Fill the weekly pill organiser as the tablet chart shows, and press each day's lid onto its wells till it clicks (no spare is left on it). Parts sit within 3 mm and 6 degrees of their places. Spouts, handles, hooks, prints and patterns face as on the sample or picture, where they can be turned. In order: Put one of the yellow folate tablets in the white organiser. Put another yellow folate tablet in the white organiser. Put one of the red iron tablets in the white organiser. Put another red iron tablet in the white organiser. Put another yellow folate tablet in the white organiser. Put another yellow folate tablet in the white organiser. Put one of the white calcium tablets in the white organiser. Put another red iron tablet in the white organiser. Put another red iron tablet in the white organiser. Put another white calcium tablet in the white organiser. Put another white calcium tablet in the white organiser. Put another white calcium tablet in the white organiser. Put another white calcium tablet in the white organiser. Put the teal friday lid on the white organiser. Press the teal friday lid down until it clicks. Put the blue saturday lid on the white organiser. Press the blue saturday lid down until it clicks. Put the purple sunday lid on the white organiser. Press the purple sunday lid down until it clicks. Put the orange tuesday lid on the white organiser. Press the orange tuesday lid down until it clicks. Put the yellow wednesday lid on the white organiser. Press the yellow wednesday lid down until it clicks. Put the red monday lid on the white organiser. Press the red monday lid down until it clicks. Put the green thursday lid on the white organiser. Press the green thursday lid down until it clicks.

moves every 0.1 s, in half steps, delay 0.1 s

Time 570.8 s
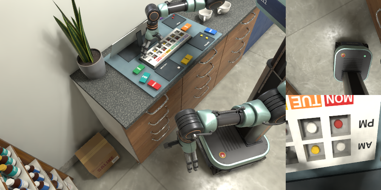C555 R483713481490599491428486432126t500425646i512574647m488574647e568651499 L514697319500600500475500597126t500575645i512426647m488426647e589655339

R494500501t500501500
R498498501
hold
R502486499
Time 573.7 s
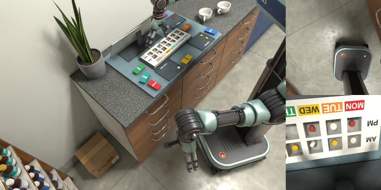C555 R490702486490599490427486433126t500425645i512574647m488574647e573644512 L514697320500600500475500597126t500575645i512426647m488426647e589655339

R471548483503500501500
R493526495
R503508501
R500502500
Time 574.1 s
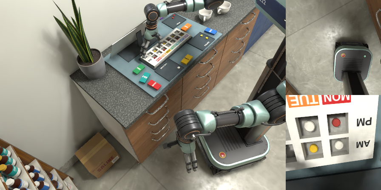C555 R482713481490599491427487433126t500425645i512574647m488574647e567650500 L513697319500600500475500597126t500575645i512426647m488426647e589655339

R492500497
R487500496
R489500497
R495500498
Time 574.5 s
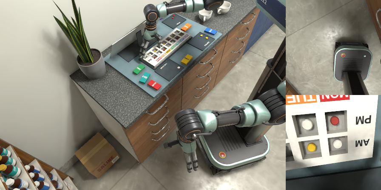C555 R481713481490599491427487433126t500424645i512574647m488574647e566651498 L514697319500600500475500597126t500575645i512426647m488426647e589655339

R500498500
R503492501t500501501
R504474500
R507454501500502500500
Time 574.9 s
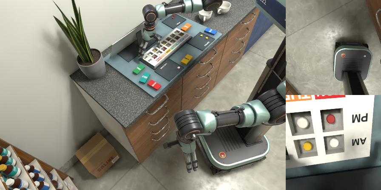C555 R480713481490599491427487433126t500425645i512574647m488574647e565651497 L514697319500600500475500597126t500575645i512426647m488426647e589655339

R523434511497510499500
R545426522496524497500
R575438541496538497500
R595460550495548496500
